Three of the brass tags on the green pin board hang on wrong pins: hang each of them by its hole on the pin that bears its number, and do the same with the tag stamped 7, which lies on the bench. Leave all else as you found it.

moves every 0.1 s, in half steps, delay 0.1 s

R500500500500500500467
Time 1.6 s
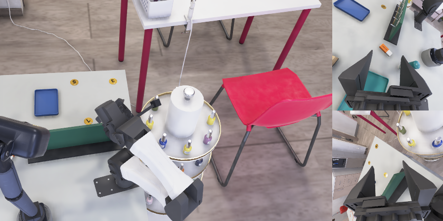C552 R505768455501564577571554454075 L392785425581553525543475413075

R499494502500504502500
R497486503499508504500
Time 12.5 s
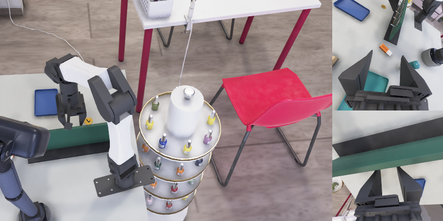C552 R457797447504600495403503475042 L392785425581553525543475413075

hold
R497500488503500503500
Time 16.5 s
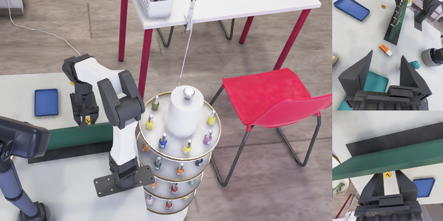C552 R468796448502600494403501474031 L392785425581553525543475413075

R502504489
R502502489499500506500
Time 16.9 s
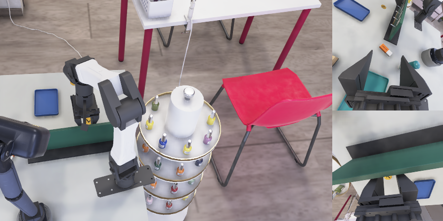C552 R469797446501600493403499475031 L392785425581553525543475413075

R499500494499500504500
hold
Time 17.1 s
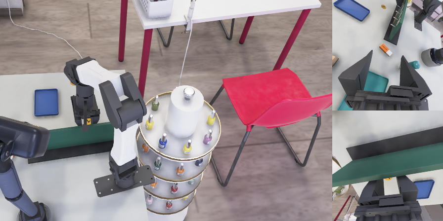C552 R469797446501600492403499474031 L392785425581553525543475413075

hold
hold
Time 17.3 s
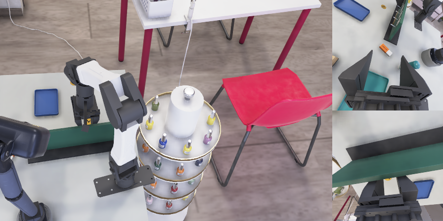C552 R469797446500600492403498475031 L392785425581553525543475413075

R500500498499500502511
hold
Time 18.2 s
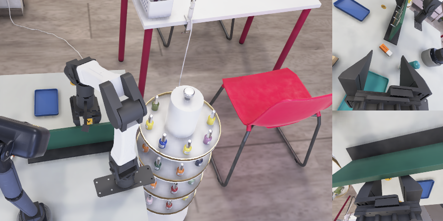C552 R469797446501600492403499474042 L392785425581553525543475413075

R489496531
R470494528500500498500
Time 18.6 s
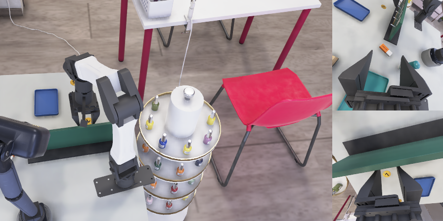C552 R465797451501600492403499475042 L392785425581553525543475413075

R417498479502500493500
R420500468502500493500
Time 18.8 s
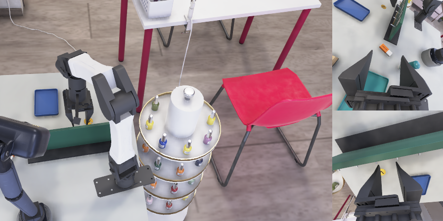C552 R460796451502600493403500475042 L392785425581553525543475413075

R435502468503500495500
R456504478503500497500
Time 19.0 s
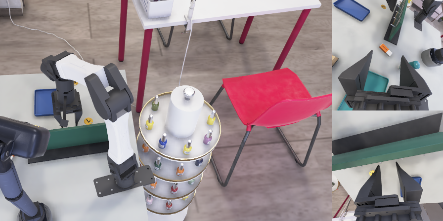C552 R451797448503600494403501475042 L392785425581553525543475413075

R471504489504500499500
R483504498
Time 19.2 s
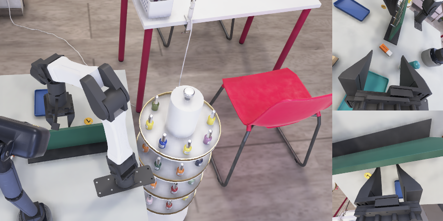C552 R447797445503600495403502475042 L392785425581553525543475413075

hold
R493502506
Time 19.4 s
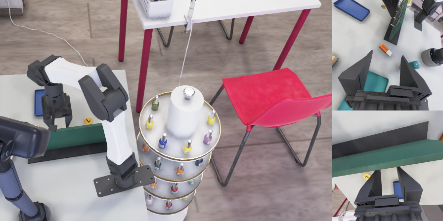C552 R445797444503600495403502475042 L392785425581553525543475413075

hold
R493502504
R496500491503500503500
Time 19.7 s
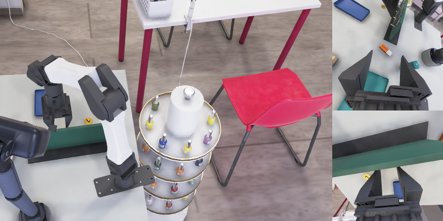C552 R445797444503600495403502475042 L392785425581553525543475413075

R501498477501500506500
R504498474
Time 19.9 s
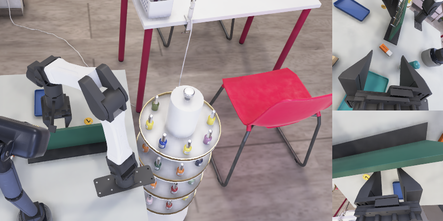C552 R445797442502600495403501475042 L392785425581553525543475413075

R503498479
R501498487
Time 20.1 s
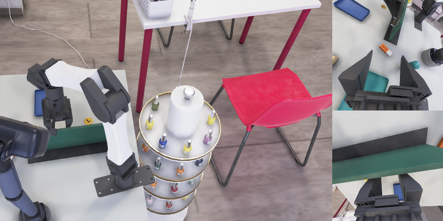C552 R446797440502600495403501475042 L392785425581553525543475413075

hold
R497496495
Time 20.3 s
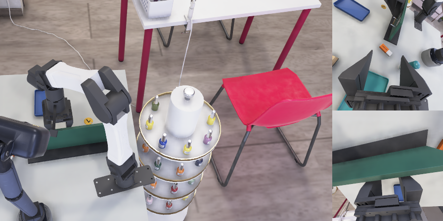C552 R446797440502600495403501475042 L392785425581553525543475413075

hold
R495498497501500504486
hold
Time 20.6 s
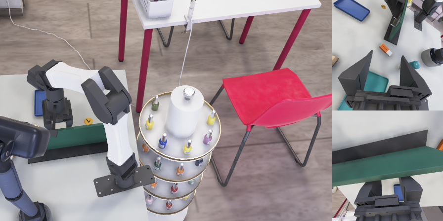C552 R446797439502600495403501475035 L392785425581553525543475413075

hold
hold
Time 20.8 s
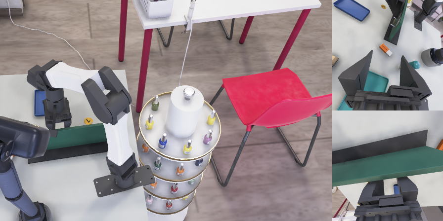C552 R447797440502600495403501475031 L392785425581553525543475413075

R498498500500500502500
R504502509500500498495
R504502516499498496500
R499500523
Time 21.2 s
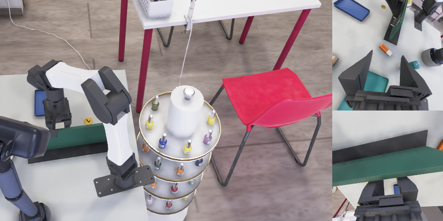C552 R447797440503600495403501475031 L392785425581553525543475413075

R497498530
R497498530
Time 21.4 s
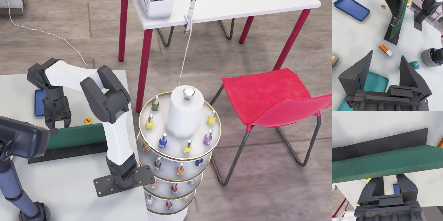C552 R446797443503600494403502474031 L392785425581553525543475413075

R497500523
R499500515501500496500
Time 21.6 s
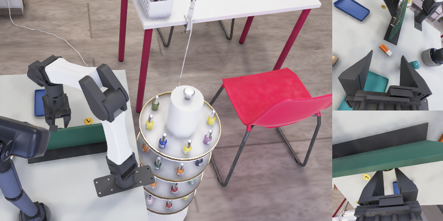C552 R446797444503600494403501474031 L392785425581553525543475413075

hold
hold
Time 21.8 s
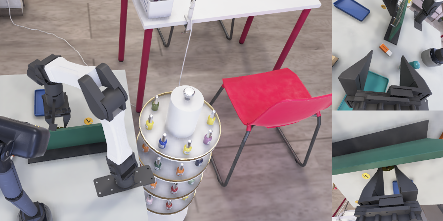C552 R446797445504600494403502474031 L392785425581553525543475413075

hold
R519486520502500500500
R539474536504500501500
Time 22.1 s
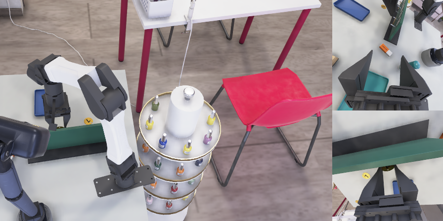C552 R446797445503600494403502474031 L392785425581553525543475413075

R574480542
R597490536
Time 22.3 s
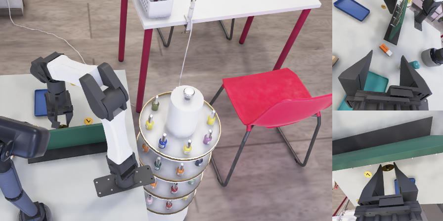C552 R450795449503600495403502475031 L392785425581553525543475413075

R599500526501500498500
R580502518
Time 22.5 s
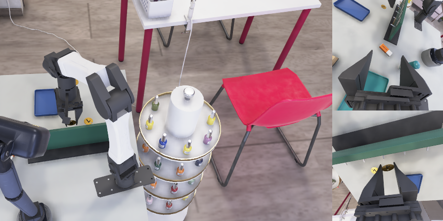C552 R460795453503600496403502475031 L392785425581553525543475413075

R569500514
R572498516
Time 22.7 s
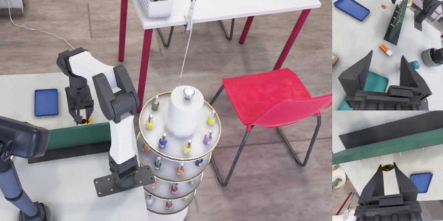C552 R467795454504600495403503474031 L392785425581553525543475413075

R585498519503500497500
R596500514
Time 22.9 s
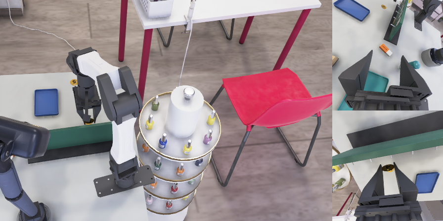C552 R472795455504600495403503475031 L392785425581553525543475413075

R588502508
R568502502501500498500
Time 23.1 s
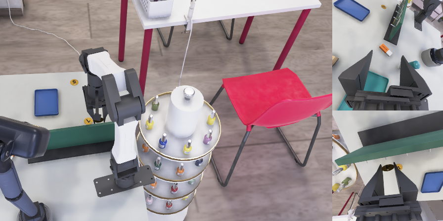C552 R481795457505600495403504475031 L392785425581553525543475413075

R545504497
R526504498
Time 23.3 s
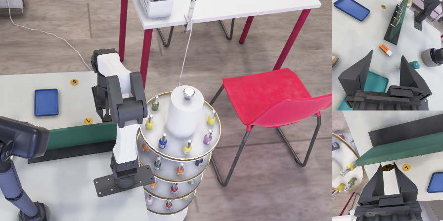C552 R488795457506600495403504475031 L392785425581553525543475413075

R514502497
R508500500
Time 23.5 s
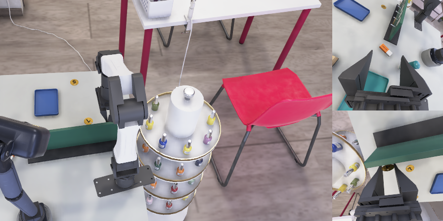C552 R491796456506600494403504475031 L392785425581553525543475413075

hold
hold
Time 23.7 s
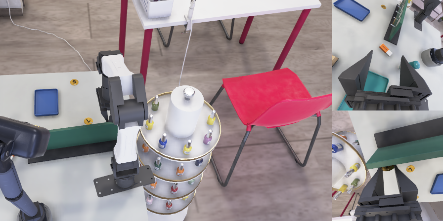C552 R491796456506600494403504475031 L392785425581553525543475413075

R501502496502500501500
R500502490503500503500
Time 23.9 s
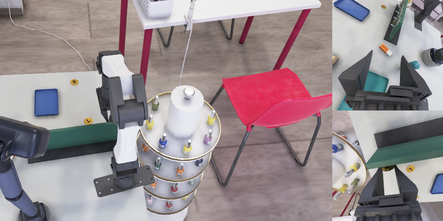C552 R491796456505600494403504475031 L392785425581553525543475413075

R501502487503500503500
R502502489
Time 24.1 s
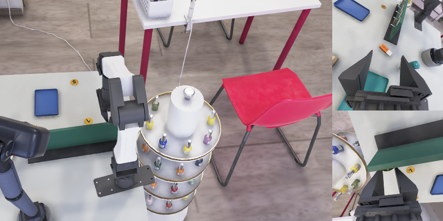C552 R491796454505600494403503475031 L392785425581553525543475413075

R500504492
R501506494
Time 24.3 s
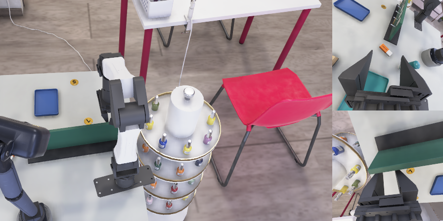C552 R491796454505600495403503474031 L392785425581553525543475413075

R502506489499500502500
R501504487
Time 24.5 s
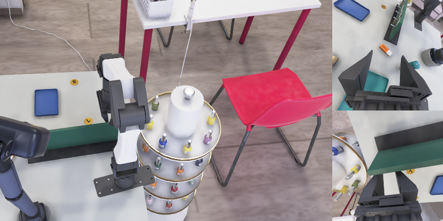C552 R491797453505600494403503475031 L392785425581553525543475413075

R501502487
R501502487
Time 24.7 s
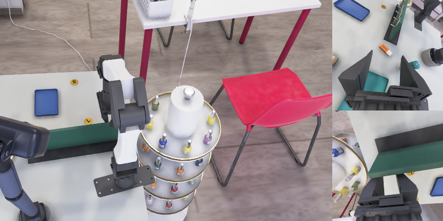C552 R492797452505600494403503475031 L392785425581553525543475413075

hold
hold
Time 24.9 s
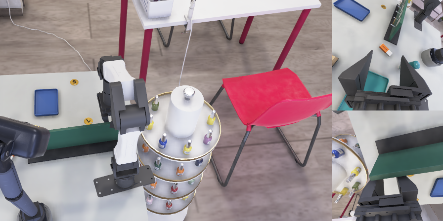C552 R492797451505600494403503474031 L392785425581553525543475413075

hold
R498500499503500503511
hold
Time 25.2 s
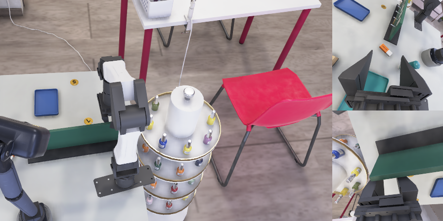C552 R492797451505600494403503475031 L392785425581553525543475413075

hold
hold
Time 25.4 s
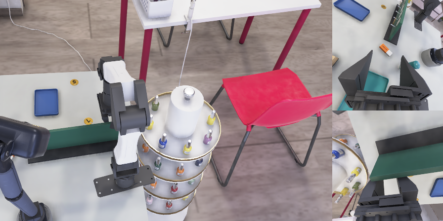C552 R492797451505600495403503475031 L392785425581553525543475413075

hold
hold
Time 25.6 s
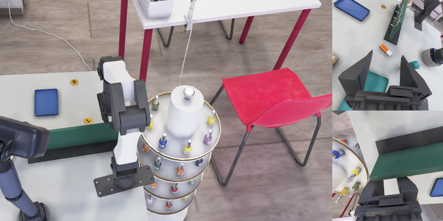C552 R492797451505600495403503475042 L392785425581553525543475413075

hold
hold
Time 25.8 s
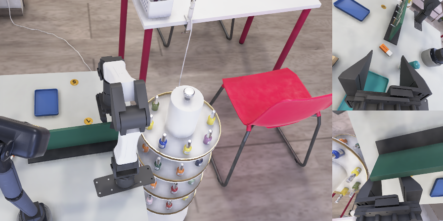C552 R492797451505600495403503475042 L392785425581553525543475413075

hold
hold
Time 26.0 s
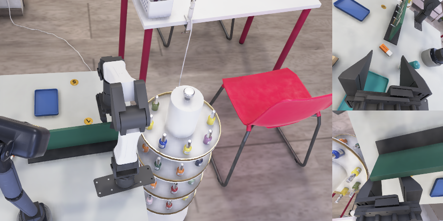C552 R492797451505600495403503475042 L392785425581553525543475413075

R494502510500500502500
R491504521
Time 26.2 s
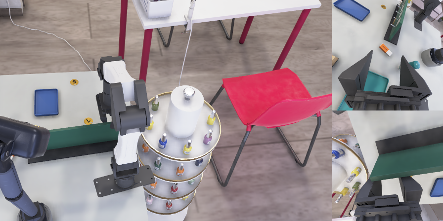C552 R492797451505600495403503474042 L392785425581553525543475413075

R491500529496500501500
R486494536496498501500
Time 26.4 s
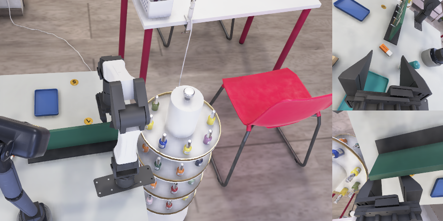C552 R491797453505600493403503474042 L392785425581553525543475413075

R473494543501482504500
R463496544505466505500
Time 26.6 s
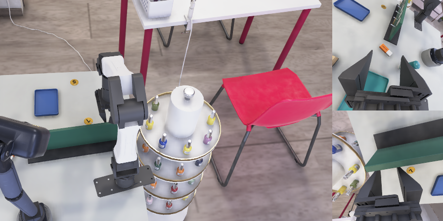C552 R490797458505600494404503471042 L392785425581553525543475413075

R458502539507450504500
R457510533507438502500
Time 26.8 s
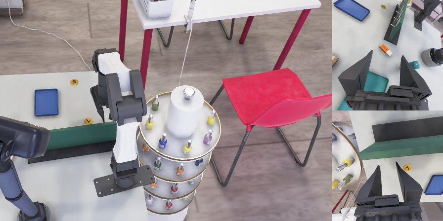C552 R486797461505600497410503456042 L392785425581553525543475413075

R460520522502432500500
R458526514500426500500
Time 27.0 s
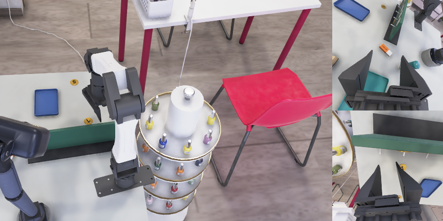C552 R482799462505600498422503437042 L392785425581553525543475413075

R451522520504426501500
R445516528509426502500
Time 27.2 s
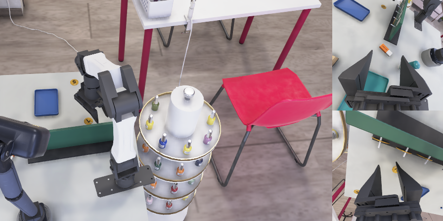C552 R479800463505600499435502424042 L392785425581553525543475413075

R455520519504430501500
R465526510501436498500
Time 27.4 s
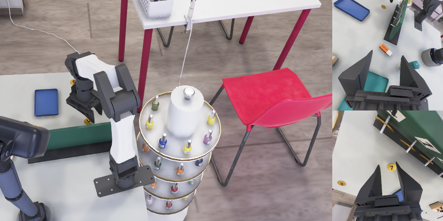C552 R473802465503600502461503408042 L392785425581553525543475413075

R473528507501446498500
R476528504501456498500
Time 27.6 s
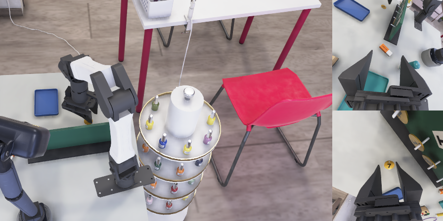C552 R470804466503600504479504402042 L392785425581553525543475413075

R482524502501468498500
R486520501499476496500
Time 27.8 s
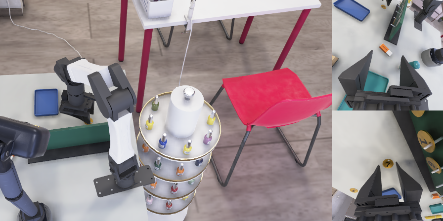C552 R468806467502600504490505401042 L392785425581553525543475413075

R492514502499484496500
R497510503501490498500
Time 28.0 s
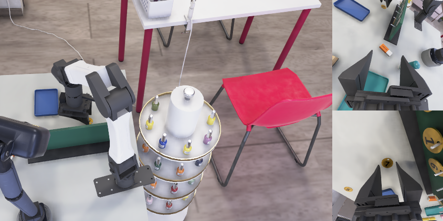C552 R467807466503600504495504400042 L392785425581553525543475413075

R497506503502494500500
hold
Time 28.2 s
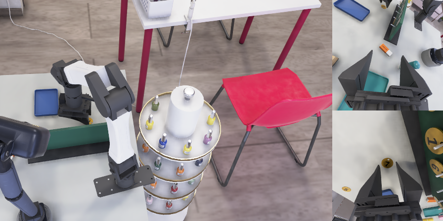C552 R467807467503600504497504400042 L392785425581553525543475413075

R500506500
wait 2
R496512499500496500500
R493518496499496502500
